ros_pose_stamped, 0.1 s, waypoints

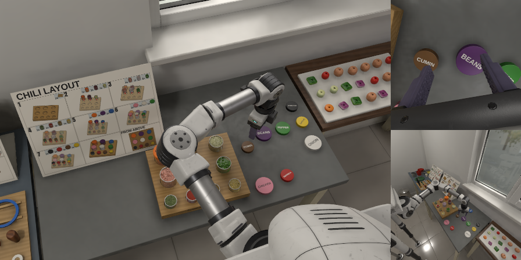R 711 -229 59, 0 0 -100, 60 -80 -1, 70. Base. Camera 109 241 1165, 50 -20 -84, -33 -94 3
pose: {position: {x: 0.7111, y: -0.2292, z: 0.0594}, orientation: {x: -0.949, y: -0.314, z: 0.001, w: 0.002}}
gripper: {position: 0.0697}
base: {forward: 0.0000, left: 0.0000, turn_left: 0.000}

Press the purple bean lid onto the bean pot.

pose: {position: {x: 0.7111, y: -0.2601, z: 0.0350}, orientation: {x: -0.947, y: -0.321, z: -0.003, w: 0.002}}
base: {forward: 0.0002, left: -0.0005, turn_left: 0.000}
